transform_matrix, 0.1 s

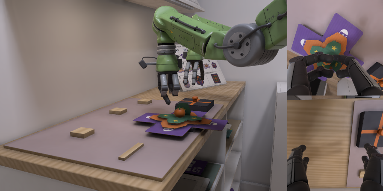R 438 -388 958, 0 0 -100, 0 100 0, 126, tips 19 -82 142, 18 81 142, -18 81 142, -18 -81 142. L 415 22 945, -4 3 -100, 49 -87 -4, 0, tips 0 0 146, 18 -11 109, -18 -11 108, -18 11 108. Base. Camera 111 828 1124, 43 -88 -18, -90 -43 -2
right matrix: -1.000 -0.001 0.005 0.438 -0.001 1.000 -0.002 -0.388 -0.005 -0.002 -1.000 0.958; gripper: 0.126; thumb: 0.019 -0.082 0.142; index: 0.018 0.081 0.142; middle: -0.018 0.081 0.142; ring: -0.018 -0.081 0.142
left matrix: 0.868 0.495 -0.036 0.415 0.496 -0.868 0.030 0.022 -0.017 -0.043 -0.999 0.945; gripper: 0.000; thumb: 0.000 0.000 0.146; index: 0.018 -0.011 0.109; middle: -0.018 -0.011 0.108; ring: -0.018 0.011 0.108
base: 0.000 0.000 0.000

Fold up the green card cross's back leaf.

right matrix: -1.000 -0.001 0.004 0.438 -0.001 1.000 -0.001 -0.388 -0.004 -0.001 -1.000 0.957; middle: -0.018 0.082 0.142; ring: -0.018 -0.082 0.142
left matrix: 0.668 0.742 -0.057 0.441 0.744 -0.668 0.025 0.027 -0.019 -0.059 -0.998 0.933; thumb: 0.000 -0.001 0.147; middle: -0.018 -0.012 0.108
